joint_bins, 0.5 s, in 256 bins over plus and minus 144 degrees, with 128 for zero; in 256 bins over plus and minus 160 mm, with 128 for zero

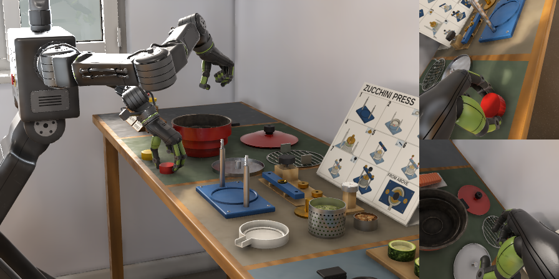R joints 95 56 -78 111 -102 73 -146, 499 -195 234, 0 1 -100, 92 38 0, 30, tips 16 16 107, 16 78 107, 6 43 75, -10 40 66, -21 39 59. L joints 64 -8 -92 97 32 -78 63, 335 -217 20, 1 0 -100, -73 68 0, 39, tips 15 -19 124, 23 -74 125, 6 -73 125, -10 -40 64, -21 -39 58. Torso joints 435. Base. Camera -197 -1999 611, 34 90 -27, 94 -35 -1

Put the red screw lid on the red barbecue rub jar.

128 128 128 128 128 128 128 80 128 128 128 128 128 128 128 128 128 128 128 128 128 128 128 135 130 132 136 133 116 138 63 128 127 127 128 130 127 128 130 128 128 127 124 128 127 125 128 128 128 128
